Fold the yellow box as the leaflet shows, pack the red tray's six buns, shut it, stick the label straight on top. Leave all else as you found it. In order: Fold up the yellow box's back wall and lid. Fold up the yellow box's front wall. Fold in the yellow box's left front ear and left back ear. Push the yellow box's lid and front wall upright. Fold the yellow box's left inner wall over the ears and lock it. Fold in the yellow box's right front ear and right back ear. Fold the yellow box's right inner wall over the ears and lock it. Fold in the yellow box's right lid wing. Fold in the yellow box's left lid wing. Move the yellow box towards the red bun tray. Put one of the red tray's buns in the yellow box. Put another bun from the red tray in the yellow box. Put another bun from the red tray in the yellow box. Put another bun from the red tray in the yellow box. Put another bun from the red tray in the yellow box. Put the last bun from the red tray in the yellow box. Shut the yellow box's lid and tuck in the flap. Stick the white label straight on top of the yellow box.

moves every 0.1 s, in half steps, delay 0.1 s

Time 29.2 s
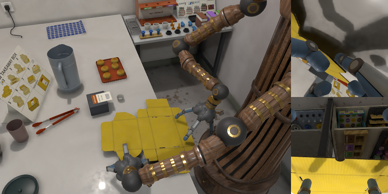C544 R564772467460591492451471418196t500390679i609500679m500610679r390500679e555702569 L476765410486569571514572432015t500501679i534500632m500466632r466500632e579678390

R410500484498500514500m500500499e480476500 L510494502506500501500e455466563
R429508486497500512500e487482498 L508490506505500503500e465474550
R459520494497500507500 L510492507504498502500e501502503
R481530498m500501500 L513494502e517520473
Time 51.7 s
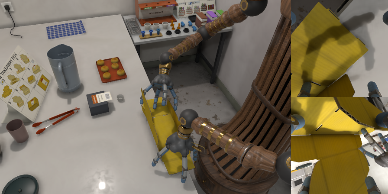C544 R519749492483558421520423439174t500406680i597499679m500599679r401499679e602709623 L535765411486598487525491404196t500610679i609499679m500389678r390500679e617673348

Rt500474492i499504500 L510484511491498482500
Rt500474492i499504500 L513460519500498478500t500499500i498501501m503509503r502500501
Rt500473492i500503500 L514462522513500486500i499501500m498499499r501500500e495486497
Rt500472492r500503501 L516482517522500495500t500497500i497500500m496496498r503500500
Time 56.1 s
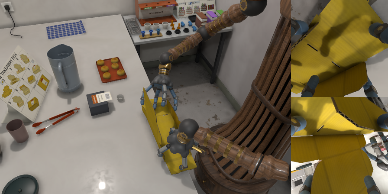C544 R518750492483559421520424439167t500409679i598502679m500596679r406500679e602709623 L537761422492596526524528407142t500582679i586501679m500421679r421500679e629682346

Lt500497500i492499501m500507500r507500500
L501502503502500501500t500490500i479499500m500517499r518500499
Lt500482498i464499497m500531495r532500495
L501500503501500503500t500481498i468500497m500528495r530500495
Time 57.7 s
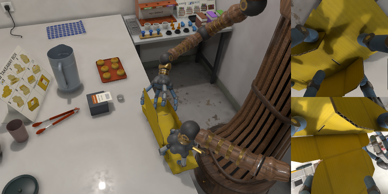C544 R518750492483559421520424439166t500410680i598501679m500596679r405500679e602709623 L537762424489595530524532408095t500557679i566501679m500443679r439501679e632684347

L501498507t500496499i493499499m500505499r505499499
Lt500490497i482498497m500515496r516499496
L500498504t500481493i468498492m500528490r529499491
L500498504i472499492m500526491r527499491
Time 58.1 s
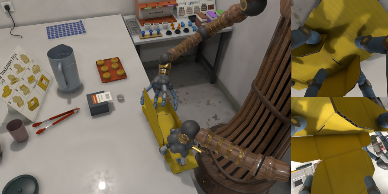C544 R518750492483559421520424439166t500410680i599501679m500596679r405500679e602709623 L537762425489595530524532408077t500549677i558501678m500453677r447500677e631684347

L500498504t500483493i471500490m500524489r528500489
R502504501 L501498503499500502500t500496499i491500497m500506498r511500496
L501498503i498499500
L502498505t500505502i506500503m500494504r498500501
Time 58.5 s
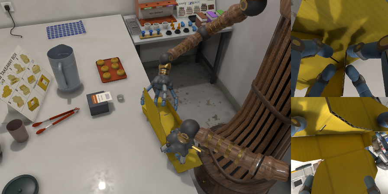C544 R519750492483559421520423439166t500410680i599500678m500596679r405500679e602709623 L536762425489595530524531408035t500532671i530500669m500477668r471500670e631685347

Lt500502501i503499502m500497502r501500500
L501498507i503499502r500499500
L500496509t500495498i495499499m500507497r507499497e488494501
L500496513497500501500t500499500i502499501m500501500r501498500
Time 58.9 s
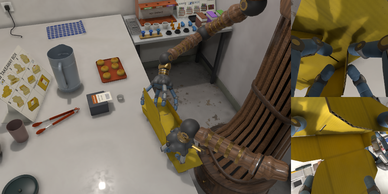C544 R519750492484559421520423439166t500410680i599499678m500596679r405500679e602709624 L536761426489595530524532408042t500535673i532502671m500473670r470502671e631685348

L500496518495500502500t500496498i496498498m500506497r506498497
L502496523t500503501i505498502m500497501r498498501
L503496526496500500500t500498499i499498500m500503498r504498498
L495494548488500501500t500503501i507498503m500496502r498498501
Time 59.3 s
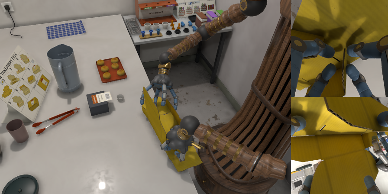C544 R518750493484559421520424438167t500409679i599498678m500596679r405498679e602708624 L536761429488595528524530408037t500533672i528502669m500476669r472502670e629684348

L482492584480502500500t500497499i501498501m500503499r504498498
L480496594478504499500t500497499i500498500m500503498r505498498
L484504581484504497500t500483495i490496497m500518493r519498493
L497496530487498500500t500490499i495498499m501510498r512495497
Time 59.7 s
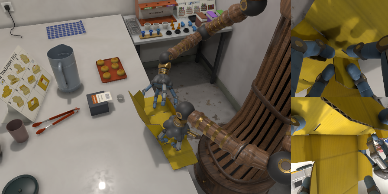C544 R518750493483560422520425438168t500408679i603496677m500596679r399498678e602708624 L532760442487597518526521406034t500530671i526502669m499477669r472508670e616684355

L519480483488492506500t500489497i490498496m501514494r516490494e500482487
L528468454489484508500t500501502i501499501m499504498r508489498
L525468443489476508500t500496501i497500501m498508498r512491497
L524472440492472507500t500518510i519500512m497472514r480496512
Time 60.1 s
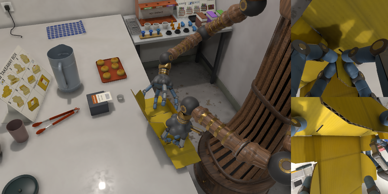C544 R519750492483559421520423439165t500411680i602500677m500596679r403499679e602709624 L535756437481598509536516408014t500519669i519500667m502486667r480504669e616683353

L529480439494470508500i517500511m497466515r475495513
L536486437495468511500t500519507i518500509m499468512r472497511
L542494436495468511500t500505502i505500503m500493502r493499502
L542498436497468512500t500506501i506500501m501500498r498501498
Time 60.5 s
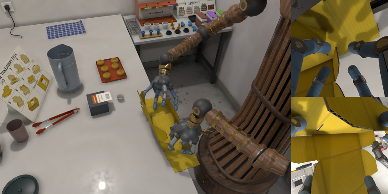C544 R519750492483559421520424439166t500410680i601500678m500596679r405499679e602709623 L541752423473596500556516418062t500537678i536500678m499456681r457499681e629684347

L543500436497468512500i505500500e577510481
L533498454496476509500t500504500
L514498480
hold
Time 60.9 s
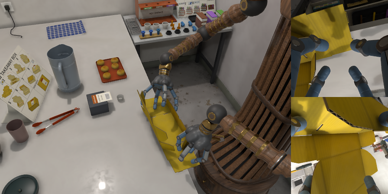C544 R519750492482559421520424439166t500410680i601500678m500596679r405499679e603709623 L549752411466594492569519430064t500542679i541500679m500458679r458500679e646686343

hold
hold
hold
R501502503496498498500 L500508500513490495500t500503500i503500500m500497500r497500500
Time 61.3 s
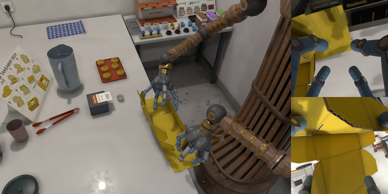C544 R518750492482559421520424439166t500410680i601500678m500596679r405499679e603709623 L549752411466594491569519430064t500542679i542500679m500458679r458500679e646686343

R501502507495494497500 L496518500524480491500
R501502507493492497500 L496520500528478491500t500508500i508500500m500492500r492500500
R501500507491492496500i496500501 L496520500528478491500t500502500i502500500m500497500r498500500
R503500508491490496500t500493500m500501500r500501500 L496520498528478491500t500506500i507500500m500493500r494500500
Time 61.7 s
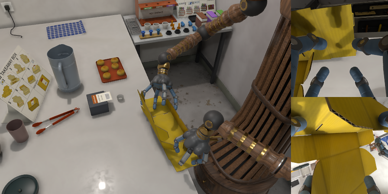C544 R518750493487556419522422442166t500410680i601500678m500596679r405499679e602708624 L548756411472596504579525445074t500547679i547500679m500454679r453500679e650691346

R504500506491492496500t500492500i497500501m500502500r498501500 L495520502527480490500t500509500i509500500m500491500r491500500
Rt500492499i498500500r497500499 L491518520516488494500m500491500
R502504501497498496500t500491499m500502500r497500500 L487516541
Rt500490498 L487510551i503500500
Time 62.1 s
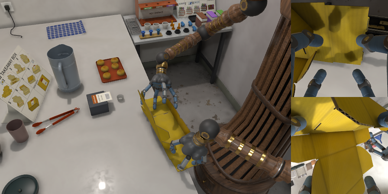C544 R519749494491554416523419446168t500409680i600500679m500597679r403500679e602708624 L546760415476596516587528459092t500556679i555500679m500445679r445500679e653697350

Rt500489498 L487506551
Rt500487498i497500501 L484502552501500498500
Rt500486498 L481498551502500496500
Rt500485497i496500501r501501500 L479498550503502495500
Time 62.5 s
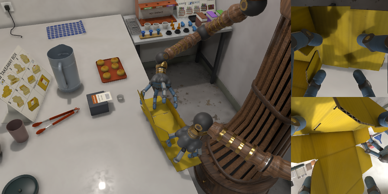C544 R519749494491554416523419446170t500409680i600500678m500598679r401499679e601708624 L542762426477596516587527459093t500557679i556501679m499444679r444500679e645701355

Rt500484497 L478498551503502493500e441500521
Rt500483496i496501501 L478500551503500493500m502498500
Rt500482496i495501501 L481500549501500494500i502499500
Rt500482496 L489500532i502499500
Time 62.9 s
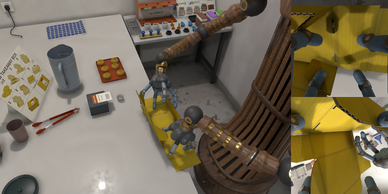C544 R519749494491554416523419446172t500407680i600499678m500598679r402499679e601708624 L537762437483597519588524459093t500557679i556500679m500444679r444500679e633702360

Rt500481496r500502500
Rt500480495 L509498476500500504500
Rt500479495 L523498447498500508500
Rt500478495i495502502 L531498435498500510500m499499500
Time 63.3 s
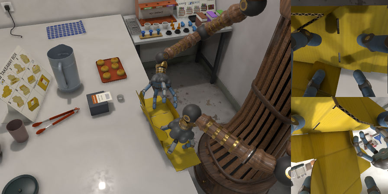C544 R519748494492554416523419446172t500407680i599499678m500598679r402499679e601708624 L537762436482597518588524459094t500557679i557499679m501443679r444500679e631702361

Rt500477494i494502502 L531498435497500507500
Rt500477494r500503500 L527498438497500505500i501501500e555484468
Rt500476493i495503501 L524498436i500501500m499500500
L522492435m500501500
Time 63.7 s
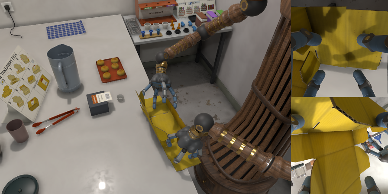C544 R519748494491554416524419446173t500406680i597499680m500598679r402499679e601708624 L544761422476596516586529458095t500557679i558500679m500442679r444500679e646700354

Rt500475492i497503500 L521486441i499500500
Rt500474492 L512488466m500501500
Rt500474492r500504500
Rt500474492i498504500r500504499 L500500500
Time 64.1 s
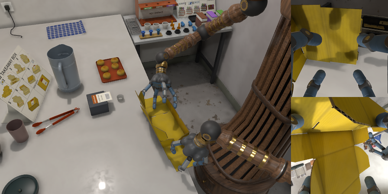C544 R519748494491554416524419446174t500405679i597499679m500598679r402499679e601708624 L547759412476596516586529458094t500557679i557500679m500443679r444500679e654697349

Rt500473492 L502500501
Rt500472492i499504500 L501498503498498499500t500497500i497500500m500503500r502500500
Rt500472491r499504500 L501500512495498491500t500496499i494500499m500505499r506500499
Rt500472491 L501504521492500483500t500498500i498500500m500502500r502500500
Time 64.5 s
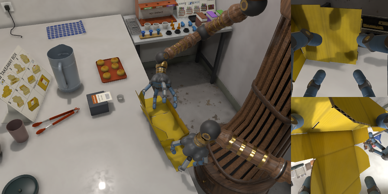C544 R519748494492554416524419446175t500404679i597501679m500598679r403499678e601708624 L547759412477596515587527459092t500555679i556500679m500444679r444500679e654697349

Rt500472491i499502500 L498506523492500479500t500498500i498500500m500502500r503500500
Rt500471491i500501500 L499506526491498478500t500492498i489500497m500511497r511500497
L500506524491498478500t500498500i498500500m500501500r502500500
Rt500470490 L500504524492498479500t500496501i496500501m500503501r504500501
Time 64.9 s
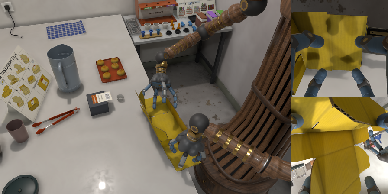C544 R519748494492554416523419446175t500404679i598501679m500598679r402500679e601708624 L548761417493599509590510458079t500550678i549500677m500451677r452500678e640695351

L500506524492500479500t500498502i499500502m500501502r500500502
L500506524492500479500i497500501r503500501
L500512518492498483500t500497499i497500499m500503499r504500499
Rt500469489i499501500 L501518512494498488500t500492497i490500497m500509497r511500497
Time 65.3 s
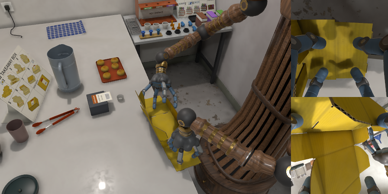C544 R519748494492554416523419446175t500404679i598501679m500598679r402500679e601708624 L548763422509599504591493459075t500547679i547500679m500452679r453500679e626694356

L501526507t500498500i499500500m500502500r501500500e483500512
L499528502
R502512501498502499500t500469489 L491518496500504500500
R500514500499506497500t500469489i499501501 L485514491501508498500m499494503r494499502
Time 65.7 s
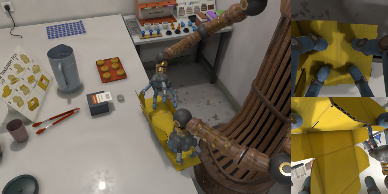C544 R519748494491553416523419446176t500403679i598500679m500598679r402500679e601707624 L547767423512599502591490459065t500544679i544500679m502460676r460502677e622694359

R498514499499508497500t500469489 L478514490499508497500m498492504r492498503
R498514499499508497500 L478514490499508497500m497491505r491497503
R498514499499508497500 L478514490499508497500m497489505r490496503
R498514499499508497500 L480514491500506496500m496488506r489496504
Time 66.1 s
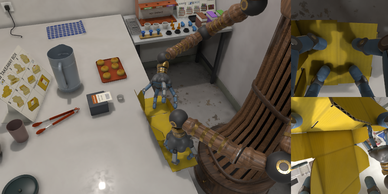C544 R518748494487553416521419445176t500402679i599500679m500598679r402500679e603708624 L542767421512599501588490453065t500545679i545500679m502460676r460502677e618692359

R498514499499508497500i498501500 L480514491500506496500m496487506r488496504
R500514500499506497500t500470489 L480514491499508497500m496486506r488497504
R501514498 L488516492m496486506r487497504
R501514498499502497500r500504501 L498516495m496485506
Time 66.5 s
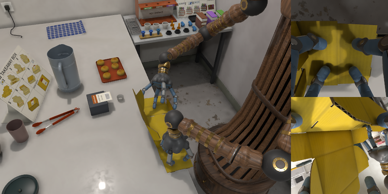C544 R518748493483553417518419444176t500402679i598500679m500598679r401500679e605709624 L538766420512599501585490449067t500545679i545500679m501459677r457499678e615690360

Rt500471490 Lm496484506r487498504
R502514501
Rt500484497i497500501m500499501r502503501 Lm497484505r488500503
R502514501501498498500t500499500i492500501m500493501r508501501e493498501 Lm497483505r488501503
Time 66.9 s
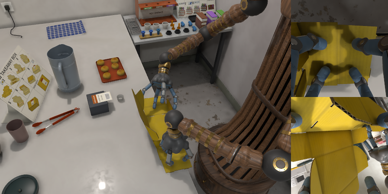C544 R517748493482553417517419444177t500402678i598500679m500598679r400500679e605710623 L538766419511599501585491449068t500545679i545500679m500458678r455498679e615690360

R503512499514498498500t500506502i487500502m500488502r513501502
R502508496527498499500t500508501i483499502m500485502r517500502 Lm498482505r489502503
R500502496530496503500t500510502i481498503m500483502r520499503
R500500496524492505500t500509501i485498502m500487501r517499502 Lm500481505r490503503
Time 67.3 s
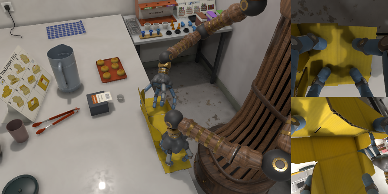C544 R517749494482564425519427434157t500410680i587502680m500586681r409501680e600706625 L537766419511599500585491449068t500545679i545500679m497457678r453498679e615690360

R503502495517488506500t500494498i510497498m500511497r495499498 Lm501481506
R505506494511484505500t500493498i511497497m500513497r492499498 Lm503481505
R507506494505484503500t500494498i512498497r494500498 Lm504481505r492504502
R506504496500488500500t500502499i502500498m500501498r499501499 Lm505481505
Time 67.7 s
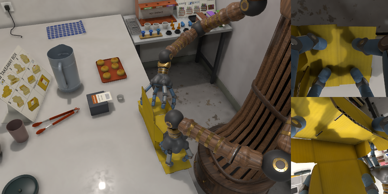C544 R518750493485570431527436429162t500408679i590500680m500589680r406498679e592702625 L537766419511599500586491449070t500545679i545500679m495456679r451500680e615690360

R506504496497490501500t500507500i498500500m500498500r505502501 Lm506481505r495502502
R507504494497490501500t500502500i497500500m500498500r508503501
Rr510504501 Lm507480505r496502502
R506502496498496499500t500496500i501500500m500502500r509504502 Lm508480505r497502502
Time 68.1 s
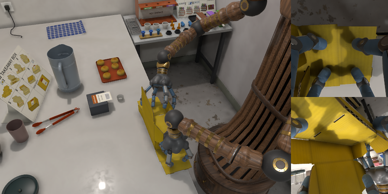C544 R518751494488569429532435432157t500412679i590500679m500589679r404497678e591701626 L537766419511599500586491449070t500545679i545500679m496456679r451500680e615690359

R505504494491494500500r509505502 Lm509480505r497502501
R505506494483494499500 Lm509480505r497502501
R505506494478494499500r509505502 Lm510479505r498502501
R503504493478494499500r509505502
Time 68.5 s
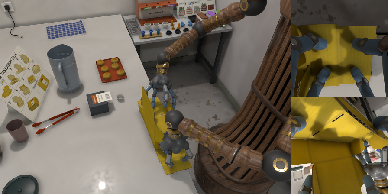C544 R518751493489562422533428438161t500410679i591500679m500590679r408498678e595703626 L537766419511599500586491449070t500545679i545500679m497456679r452500680e615690359

R503504493487494498500 Lm511479505
Rr506506501 Lr499502501
Rt500495500 Lm512478504r499502500
Rt500494499r505506501
